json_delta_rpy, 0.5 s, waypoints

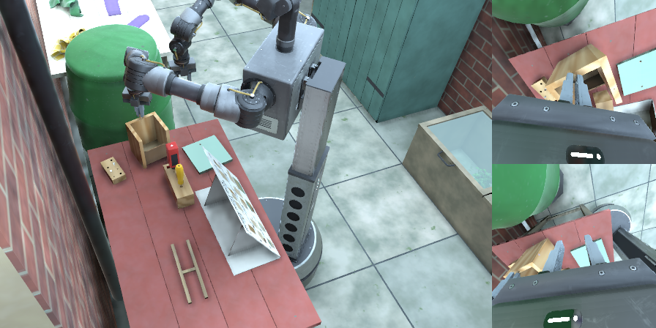R 507 -54 236, 0 0 -100, -75 -66 0, 40. L 602 155 196, 1 0 -100, -96 -27 -1, 6. Base. Camera -359 1340 1576, 24 -61 -75, -91 -41 4

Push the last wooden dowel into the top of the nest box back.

{"right": {"position": {"x": 0.9, "y": 0.5, "z": -0.2}, "rotation": {"roll": 0.0, "pitch": 0.1, "yaw": 0.0}}, "left": {"position": {"x": -0.2, "y": 0.6, "z": 12.7}, "rotation": {"roll": 0.1, "pitch": 0.4, "yaw": 0.0}, "grip": 0.00}}
